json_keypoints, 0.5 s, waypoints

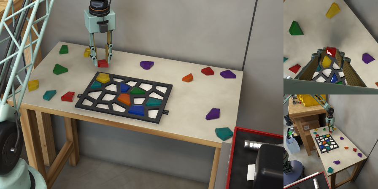R 904 13 923, 1 0 -100, 60 -80 0, 45. Camera -609 -572 1935, 77 20 -60, 27 -96 2
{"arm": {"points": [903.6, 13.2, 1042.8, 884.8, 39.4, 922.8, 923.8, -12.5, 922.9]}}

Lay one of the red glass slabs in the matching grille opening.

{"arm": {"points": [839.8, 6.0, 1057.7, 815.4, 13.6, 937.8, 863.9, -0.6, 937.7]}}
